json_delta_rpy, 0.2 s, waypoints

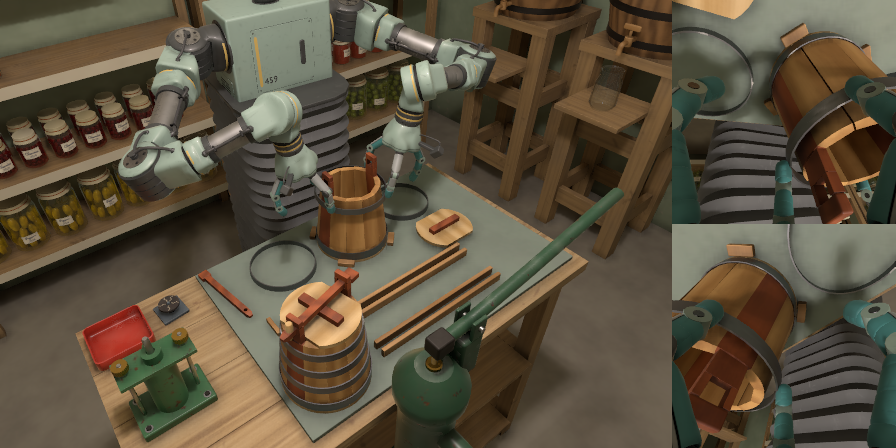R 420 -110 168, -2 21 -98, -93 -37 -6, 110, tips 0 -63 146, 54 31 147, -55 31 147. L 449 93 166, -7 -21 -97, 80 -60 7, 110, tips 0 64 146, 54 -31 147, -54 -32 146. Base. Camera 1245 -475 856, -67 35 -65, 49 87 -4

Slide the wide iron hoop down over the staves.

{"right": {"position": {"x": -0.4, "y": 2.6, "z": -59.3}, "rotation": {"roll": -0.3, "pitch": 2.1, "yaw": 0.0}, "thumb": {"thumb_x": 0.0, "thumb_y": 1.7, "thumb_z": 0.1}, "index": {"index_x": 0.3, "index_y": 0.3, "index_z": 0.0}, "middle": {"middle_x": -5.2, "middle_y": -6.5, "middle_z": -0.4}}, "left": {"position": {"x": -0.7, "y": -1.8, "z": -61.3}, "rotation": {"roll": -0.3, "pitch": 2.1, "yaw": 0.0}, "thumb": {"thumb_x": 0.0, "thumb_y": -2.0, "thumb_z": 1.0}, "index": {"index_x": 0.4, "index_y": -0.1, "index_z": 0.0}, "middle": {"middle_x": -6.1, "middle_y": 8.9, "middle_z": 0.0}}, "base": {"forward": -0.1, "left": 0.2, "turn_left": 0.0}}
